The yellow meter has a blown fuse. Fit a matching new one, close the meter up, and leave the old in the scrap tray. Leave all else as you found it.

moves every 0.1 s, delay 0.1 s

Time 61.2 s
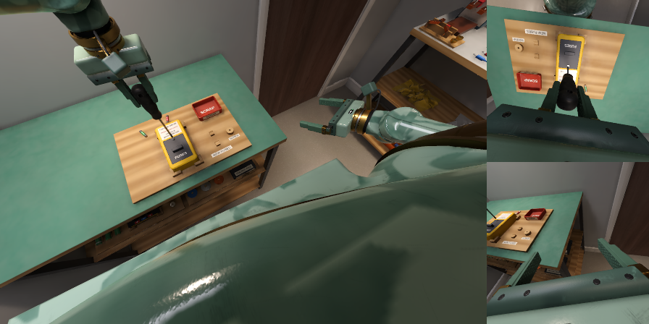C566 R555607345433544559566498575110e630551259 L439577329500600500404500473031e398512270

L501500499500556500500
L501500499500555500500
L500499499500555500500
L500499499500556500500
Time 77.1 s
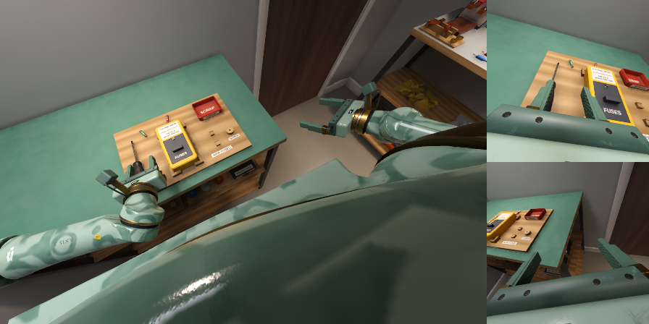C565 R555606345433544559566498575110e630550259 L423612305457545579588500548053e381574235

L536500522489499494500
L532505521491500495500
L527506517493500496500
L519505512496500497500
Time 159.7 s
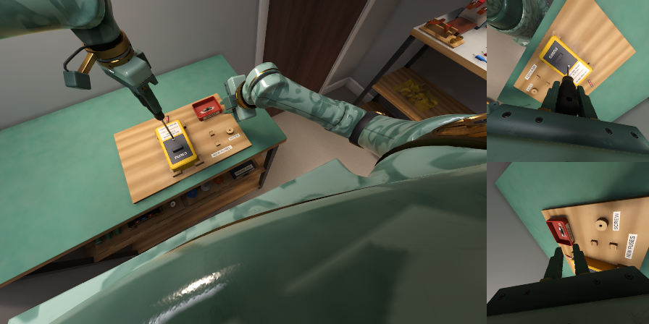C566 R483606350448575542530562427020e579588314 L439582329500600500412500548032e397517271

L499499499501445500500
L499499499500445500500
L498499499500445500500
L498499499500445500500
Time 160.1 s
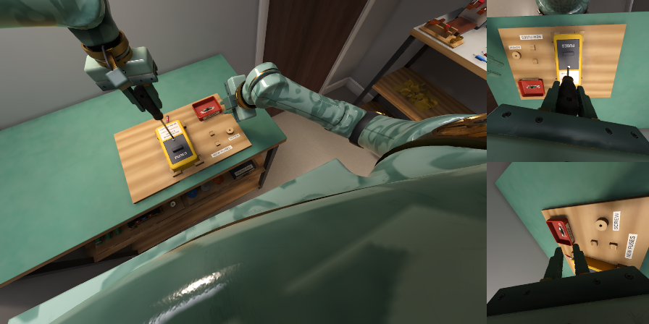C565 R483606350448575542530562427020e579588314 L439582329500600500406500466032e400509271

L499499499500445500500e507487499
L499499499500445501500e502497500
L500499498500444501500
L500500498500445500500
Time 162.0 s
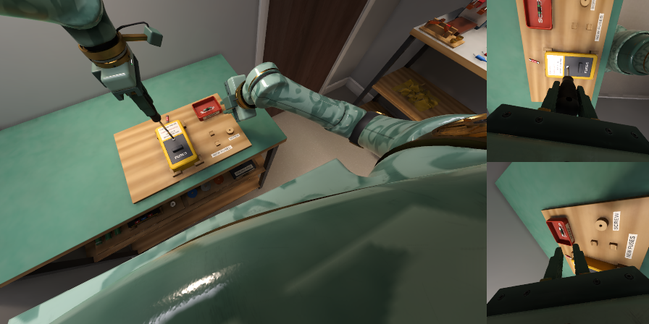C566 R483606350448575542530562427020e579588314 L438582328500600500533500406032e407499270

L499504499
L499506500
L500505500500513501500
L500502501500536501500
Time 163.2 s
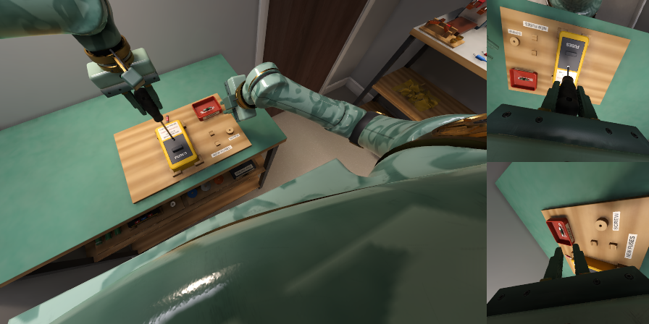C565 R483606350448575542530562427020e579588314 L438584329500600500407500463032e397515271

L501502499500557500500
L501502499500557500500
L501502498500557500500
L501502498500556500500
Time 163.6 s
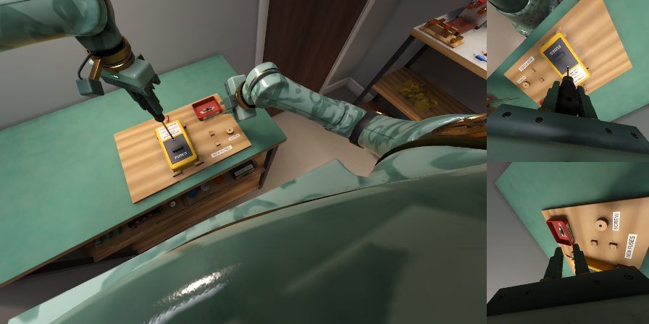C565 R483606350448575542530562427020e579588314 L439584329500600500412500547032e395523271

L501502498500557500500
L500502498500556500500
L500502498500557500500
L499502498500558500500
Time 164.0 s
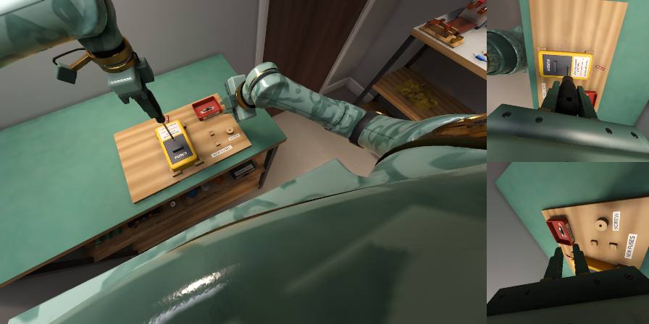C565 R483606350448575542530562427020e579588314 L439584328500600501477499597032e394531271

L499502498500545500500
L499502499500522500500
hold
L500502499500503501500
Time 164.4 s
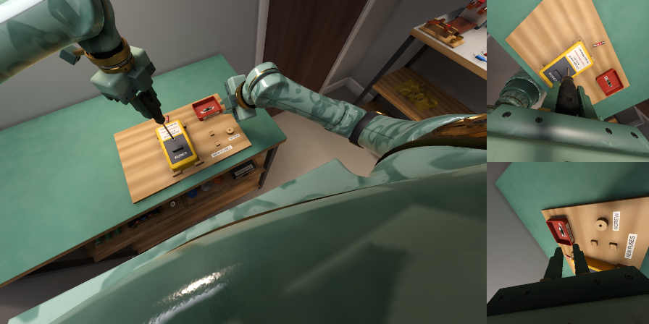C565 R483606350448575542530562427020e579588314 L439584328500600501535499594032e394536271

hold
hold
L499502500499498500500
L500501500499495500500
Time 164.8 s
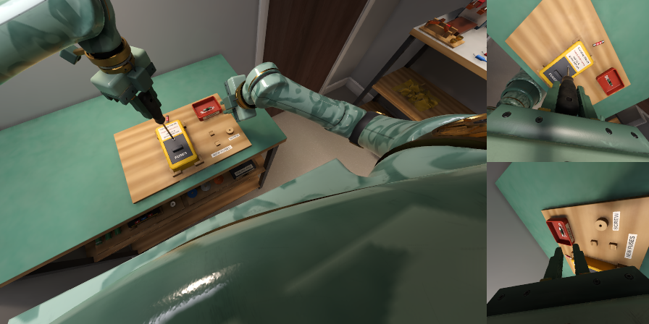C565 R483606350448575542530562427020e579588314 L439584328500600501536499593032e394536271

L500498499500496501500
L499494498
L496487497502504502500
L492482495505511504500
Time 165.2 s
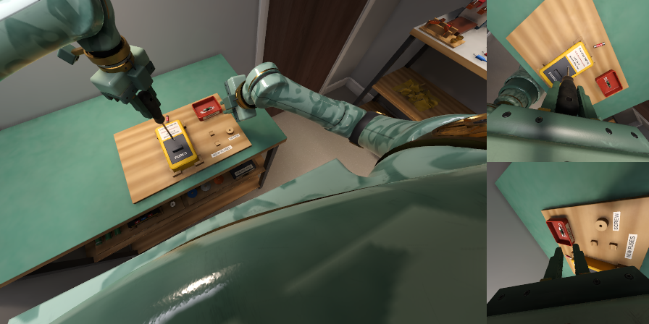C566 R483606350448575542530562427020e579588314 L439583328500600501532499595032e394535271

L486482490508517506500
L481485486511521509500
L478492484513522512500
L476500482514521515500
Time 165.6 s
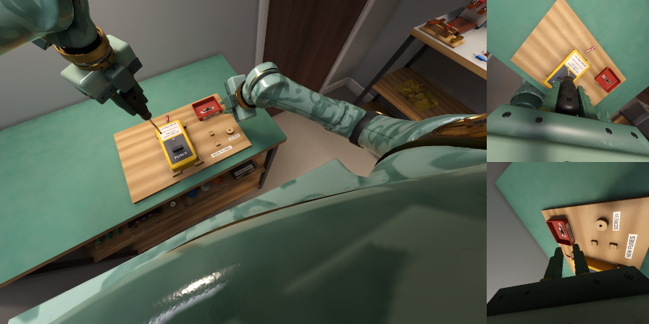C566 R483606350448575542530562427020e579588314 L433576324492599514553493584032e387532265

L476508480515518516500
L478515480516515517500
L479522480517514518500
L480528480518512519500
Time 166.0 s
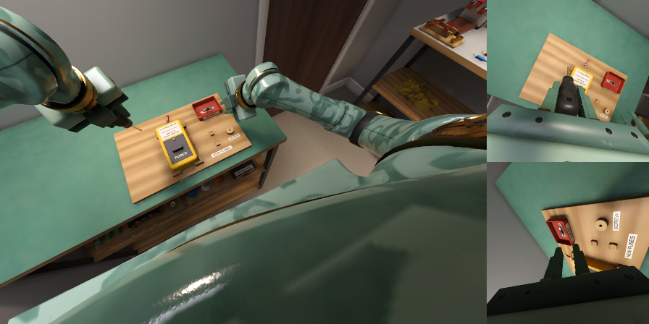C565 R483606350448575542530562427020e579588314 L423580316476588541577491563032e377540251

L483533481519508518500
L487537482520505516500
L490541485520503515500
L492543487520502514500
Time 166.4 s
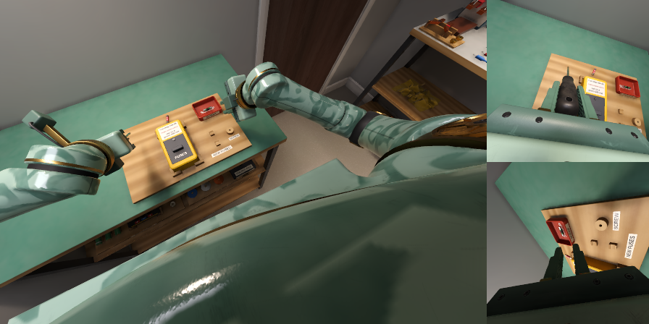C565 R483606350448575542530562427020e579588314 L415594308463565567586497551032e373557235

L493540490517502511500
L494535493513501509500
L496530495509501506500
L499524496506501503508
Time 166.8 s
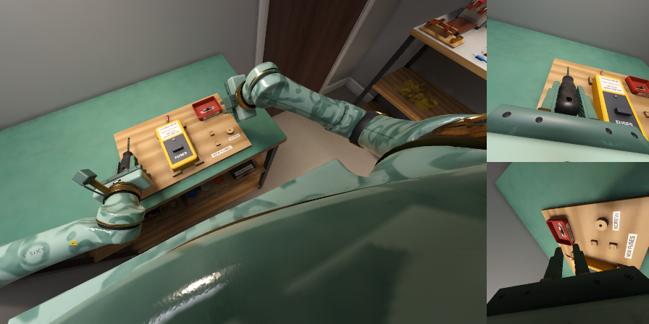C565 R483606350448575542530562427020e579588314 L412612303456538581588500548032e376569225

L500520497503500502500
L501518497502500501500
L501517497
L501515498e504505504
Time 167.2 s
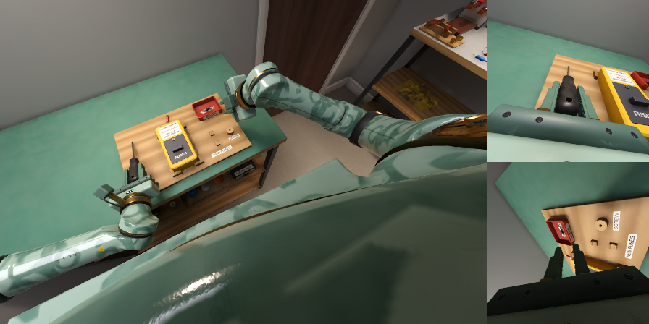C565 R483606350449575542530562427020e579588314 L411622302455532584588500548032e378574225

L501512499e503503505
L500508500
L500504500
hold
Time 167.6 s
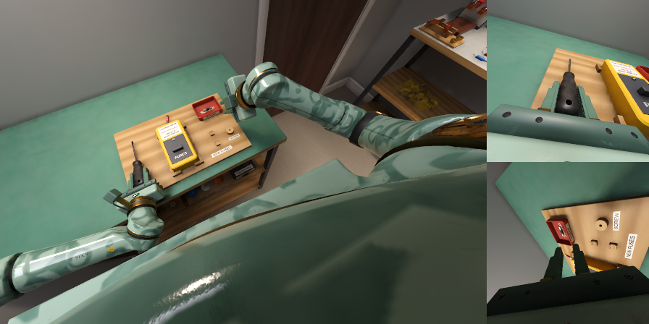C565 R483606350448575542530562427020e579588314 L412627302455531584588500547032e380576226

hold
L500500500500500500518
hold
hold
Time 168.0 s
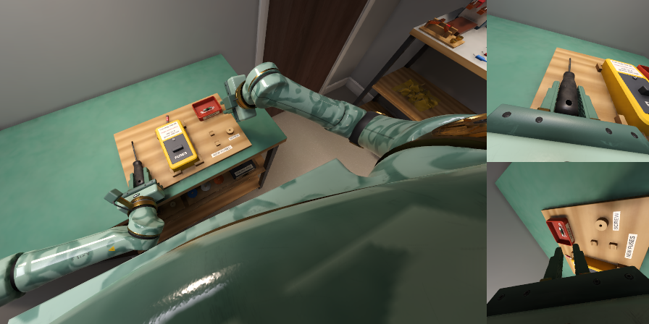C565 R483606350448575542530562427020e579588314 L412627302455531584588500547046e380576226

hold
L500498499
L500494500
L499489502
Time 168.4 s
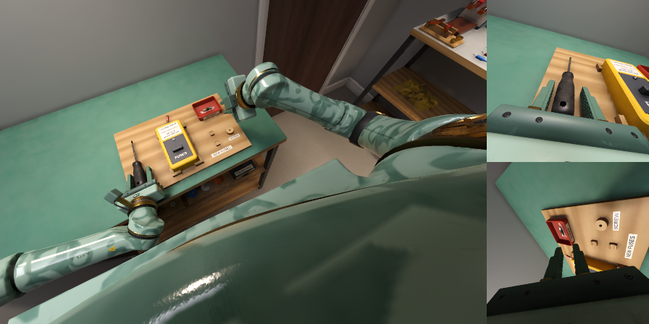C565 R483606350448575542530562427020e579588314 L412627302455531584588500547050e380576226

L497481503499500500500
L496475504497501499500
L493475506494503497500
L490478508491504496500
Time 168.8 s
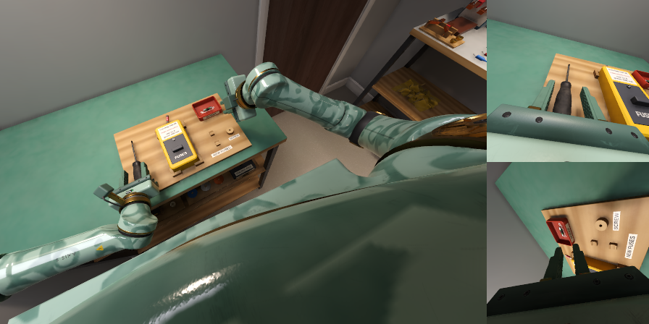C565 R483606350448575542530562427020e579588314 L410620303456534583588500547050e377572225

L488481509488505495500
L488483508486507494500
L488484507486507494500
L489485507487506494500e491466495
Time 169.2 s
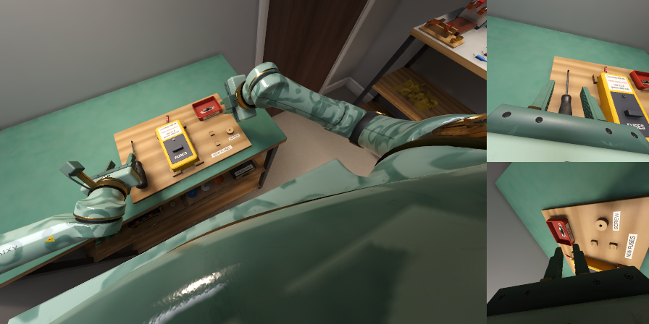C566 R483606350448575542530562427020e579588314 L406611306466551579592501539050e370557223

L491489505490504495500e494474497
L494493503494503497500
L497496501
L500498500499500500500
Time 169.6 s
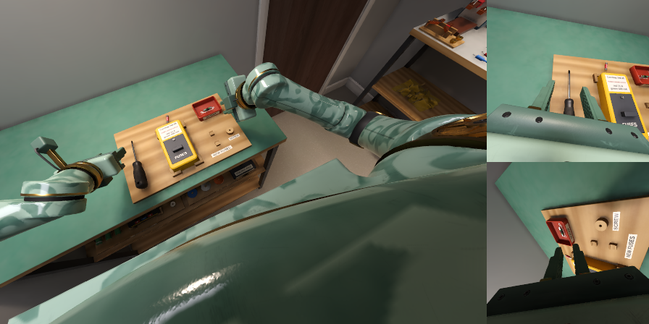C565 R483607350449575542530562427020e579588314 L402606309475564573595500533050e367547221

L501499500
hold
hold
hold
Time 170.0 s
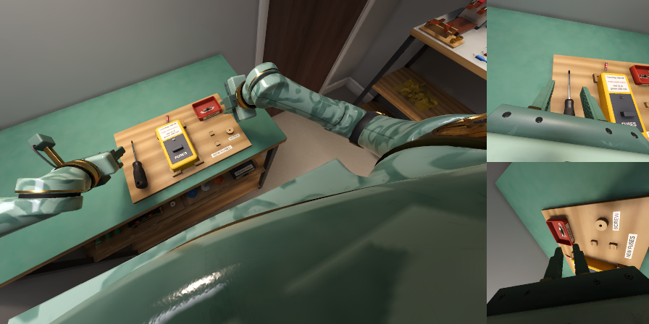C565 R483606350448575542530562427020e579588314 L402606309475565572595500533050e367546221

hold
hold
hold
hold
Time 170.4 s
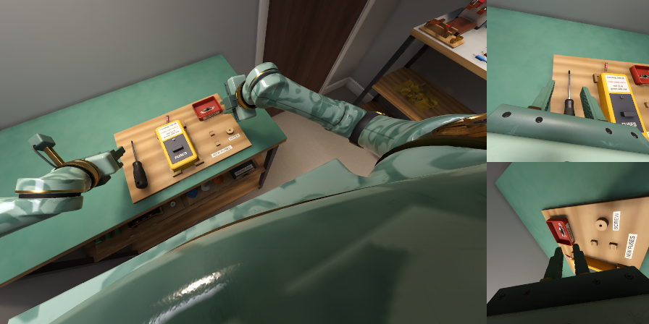C565 R483606350448575542530562427020e579588314 L402606309475565572595500533050e367546221

hold
hold
hold
hold
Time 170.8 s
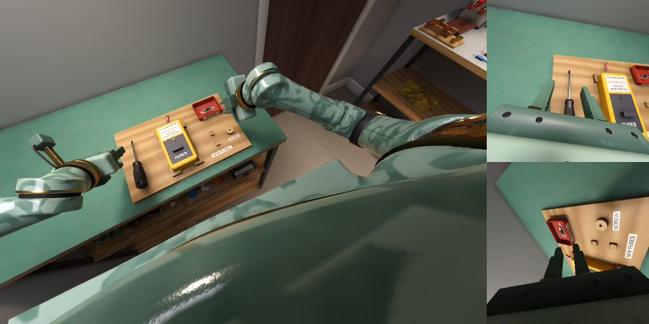C565 R483606350448575542530562427020e579588314 L402606309475565572595500533050e367546221

done
